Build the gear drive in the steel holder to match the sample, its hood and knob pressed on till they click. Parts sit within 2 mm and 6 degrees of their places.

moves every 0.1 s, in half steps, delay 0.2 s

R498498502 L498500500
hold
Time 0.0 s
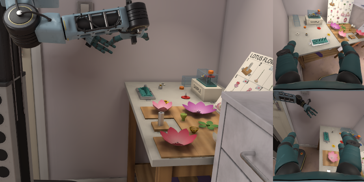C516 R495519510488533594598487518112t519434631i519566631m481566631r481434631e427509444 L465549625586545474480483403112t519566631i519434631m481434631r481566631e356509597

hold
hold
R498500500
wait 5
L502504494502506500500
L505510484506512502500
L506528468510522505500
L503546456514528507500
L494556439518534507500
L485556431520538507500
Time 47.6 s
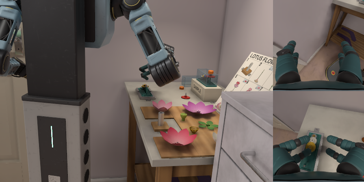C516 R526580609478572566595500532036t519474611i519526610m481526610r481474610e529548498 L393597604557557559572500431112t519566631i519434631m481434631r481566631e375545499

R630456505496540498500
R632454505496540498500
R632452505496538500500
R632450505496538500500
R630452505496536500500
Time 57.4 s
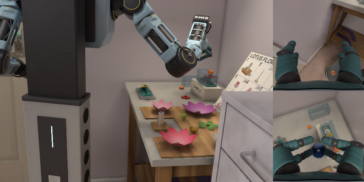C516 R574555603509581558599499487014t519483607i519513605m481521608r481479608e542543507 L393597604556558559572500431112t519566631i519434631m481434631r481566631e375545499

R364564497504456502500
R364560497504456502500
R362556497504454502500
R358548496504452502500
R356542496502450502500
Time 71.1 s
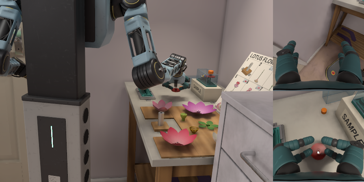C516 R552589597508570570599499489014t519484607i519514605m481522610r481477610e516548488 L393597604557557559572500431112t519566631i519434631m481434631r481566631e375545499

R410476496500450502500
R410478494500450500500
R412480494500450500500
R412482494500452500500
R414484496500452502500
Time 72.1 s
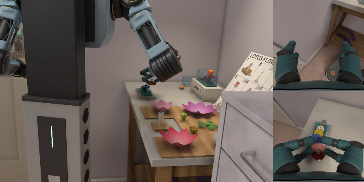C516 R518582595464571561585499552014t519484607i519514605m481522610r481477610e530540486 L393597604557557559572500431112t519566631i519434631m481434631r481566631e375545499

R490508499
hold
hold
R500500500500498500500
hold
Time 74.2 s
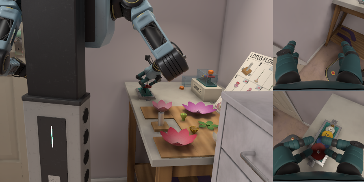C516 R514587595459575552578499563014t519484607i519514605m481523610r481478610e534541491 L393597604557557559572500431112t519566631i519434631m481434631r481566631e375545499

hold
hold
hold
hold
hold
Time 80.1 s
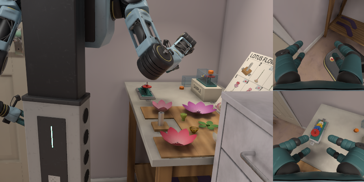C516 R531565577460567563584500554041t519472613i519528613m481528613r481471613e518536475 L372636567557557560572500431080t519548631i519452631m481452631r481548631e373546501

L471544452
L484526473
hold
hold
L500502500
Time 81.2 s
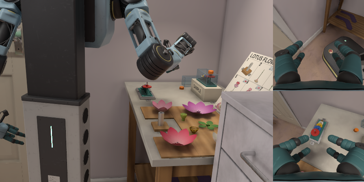C516 R532565575462567564585500552041t519472613i519528613m481528613r481471613e517536474 L366647556558557558571500429080t519548631i519452631m481452631r481548631e368549508

B495509438
B495510435
B495509439
B496507450
B498505465
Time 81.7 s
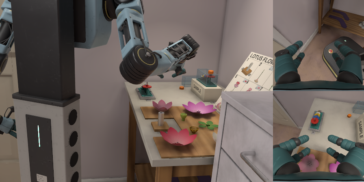C516 R537565553476567570594499533041t519472613i519528613m481528613r481471613e501536457 L370647569569557545555500416080t519548631i519452631m481452631r481548631e363549521

B499502484
B500500492
B501499490
B501499480
B501499470
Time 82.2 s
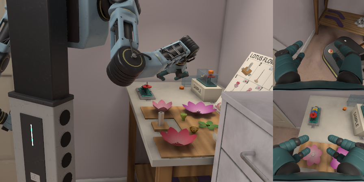C516 R538565545481567572597500526041t519472613i519528613m481528613r481471613e495536451 L374647573572557539548500412080t519548631i519452631m481452631r481548631e362549526

B502499461
B503499453
B503498446
B503498439
B503497433
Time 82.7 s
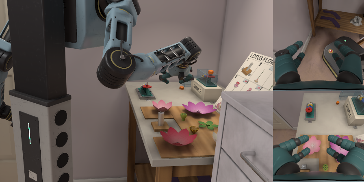C516 R542565529492567574599499511041t519472613i519528613m481528613r481471613e486536443 L384647582577557528535500406080t519548631i519452631m481452631r481548631e366549537

B504497428
B504497423
B504497419
B504497417
B504497415
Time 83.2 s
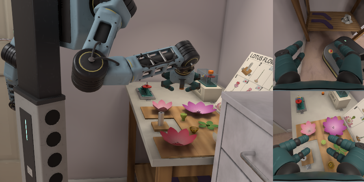C516 R545565500512567573599500485041t519472613i519528613m481528613r481471613e468536432 L405647593582557507509500400080t519548631i519452631m481452631r481548631e376549554

B504497414
B505497414
B505497415
B504497417
B504497421
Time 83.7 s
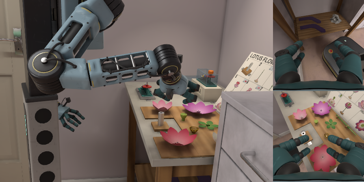C516 R537565468534567566589500455041t519472613i519528613m481528613r481471613e443536426 L433647598580557482478500403080t519548631i519452631m481452631r481548631e393549570

B504497425
B504497430
B503497435
B503498441
B503498449
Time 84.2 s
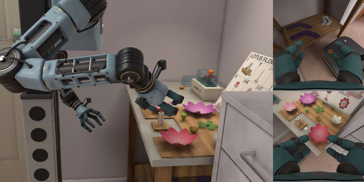C516 R523565442550567555574500433041t519472613i519528613m481528613r481471613e421536427 L457647596572557461453500412080t519548631i519452631m481452631r481548631e411549579

B502499457
B501499465
B501499473
B501499482
B501500491
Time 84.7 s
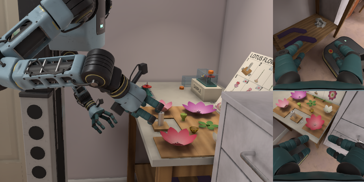C516 R512565430558567547564500423041t519472613i519528613m481528613r481471613e409536430 L469647592566557451440500420080t519548631i519452631m481452631r481548631e422549582

hold
hold
hold
hold
L504482504500498500500
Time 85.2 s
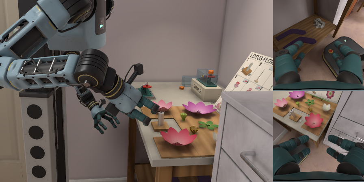C516 R511565429558567546562500422041t519472613i519528613m481528613r481471613e408536431 L471647591565557450439500421080t519548631i519452631m481452631r481548631e423549582

L507460511
L513430519500494502500
L518408525500492502500
L522386532502490500500
L526374534502488500500
L528366538500488500500e446440474
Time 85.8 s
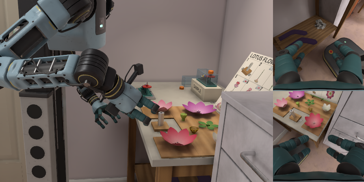C516 R511565429558567546562500422041t519472613i519528613m481528613r481471613e408536431 L473636594565559452441500419080t519548631i519452631m481452631r481548631e414542579

L529364540500488500500e463456461
L531366542500488500500e477472456
L533368544500490500500e489486455
L537370549500492500500e494492474
L543374551500492500500e503502488
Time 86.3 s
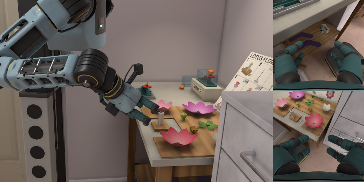C516 R511565429558567546562499422041t519472613i519528613m481528613r481471613e408536431 L478610602568560459448500415080t519548631i519452631m481452631r481548631e405533572

L556384556500492500500e516520503
L570396559500490502500e527536518
L590416562500486502500
L606436563502482502500
L620456562502478502500
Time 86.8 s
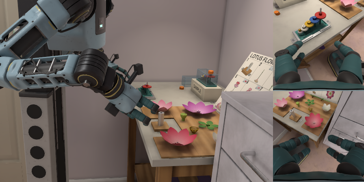C516 R511565429558567546562500422041t519472613i519528613m481528613r481471613e408536431 L489586613569562463453500412080t519548631i519452631m481452631r481548631e408536574

L628470561502476500500
L632482559502474502500
L632488557502474502500
L633492555502474502500
L633496555502472502500
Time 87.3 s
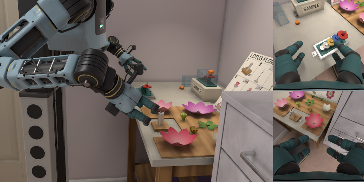C516 R511565429558567546562500422041t519472613i519528613m481528613r481471613e408536431 L512579625572564473466499406080t519548631i519452631m481452631r481548631e419544589

L635498555502472502500
L635500553502472502500
L635500553504474504500
L635500553504474504500
L633500555504474504500
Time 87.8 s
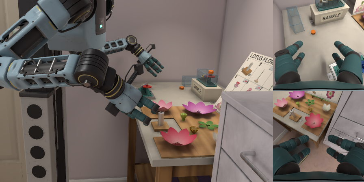C516 R511565429558567546562500422041t519472613i519528613m481528613r481471613e408536431 L539578636575565486483499401080t519548631i519452631m481452631r481548631e437551602

L633500555502474504500
L633500555502476504500
L633500555502476504500
L631500553502476504500
L625502553502478506500
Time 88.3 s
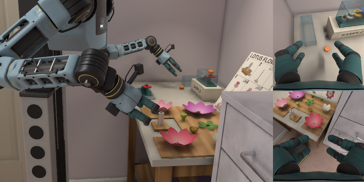C516 R511565429558567546562500422041t519472613i519528613m481528613r481471613e408536431 L566579646574568499499499400080t519548631i519452631m481452631r481548631e462551611

L607508545502478506500
L586514538502480504500
L555524524502484504500
L529528512502488502500
L510524503
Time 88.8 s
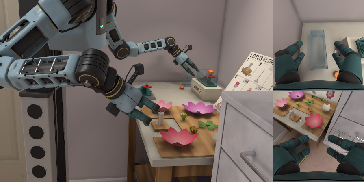C516 R511565429558567546562500422041t519472613i519528613m481528613r481471613e408536431 L588581656571570509514499401080t519548631i519452631m481452631r481548631e485544613

hold
hold
hold
hold
hold
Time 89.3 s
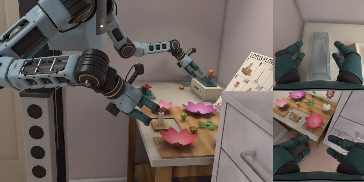C516 R511565429558567546562500422041t519472613i519528613m481528613r481471613e408536431 L591585657570571512518500402080t519548631i519452631m481452631r481548631e487544612

hold
hold
L498498498
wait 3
L500510496
L505522492500502500500
L505530492
L505534492
L500532496
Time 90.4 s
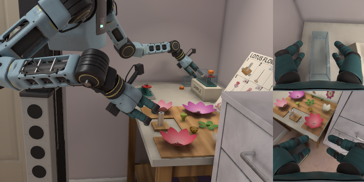C516 R511565429558567546562500422041t519472613i519528613m481528613r481471613e408536431 L591587656570571512517500401080t519548631i519452631m481452631r481548631e487544611

L498532498
L498528500
L498526500t500495499i500505498m500505498r500494498
L498520500t500489489i500514486m500514486r500486486
Lt500487486i500515485m500515485r500485485
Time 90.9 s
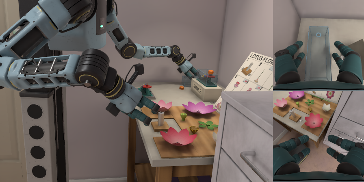C516 R511565429558567546562500422041t519472613i519528613m481528613r481471613e408536431 L592593656570571512517500401080t519548631i519452631m481452631r481548631e489544610

Lt500485483i500515484m500515484r500485484
Lt500490489
Lt500497503i500507502m500507502r500493502
Lt500490503i500521498m500521498r500481499
Lt500480498i500533489m500533489r500468490
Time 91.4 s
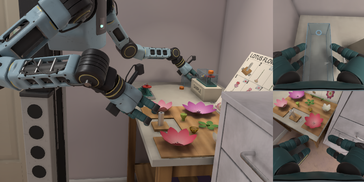C516 R511565429558567546562500422041t519472613i519528613m481528613r481471613e408536431 L592596656570571512517500401050t519533616i519466617m481466617r481533616e489544609

Lt500478493i500533485m500534485r500466485
Lt500477492i500532485
Lt500478492m500532485
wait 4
L498494498
L498488498
L498480500
L498474500
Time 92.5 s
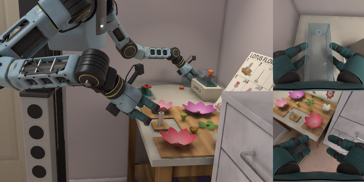C516 R511565429558567546562500422041t519472613i519528613m481528613r481471613e408536431 L592595656569571512517500401049t519533621i519468620m481468620r481533620e489544609

L498478500
hold
hold
hold
hold
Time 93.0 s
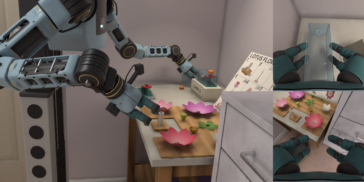C516 R511565429558567546562500422041t519472613i519528613m481528613r481471613e408536431 L592592656569571512517500401049t519533621i519468620m481468620r481533620e488544610

R498496500 L498492500
R498482500e500482500 L498480500e500482500
R498464500e500464500 L498462500e500464500
R498446498e500448500 L498444500e500448500
R498434498e500442498 L498432498e498444500
R498432498e500442498 L498430498e498444502
R498438500e500444500 L498436498e498444500
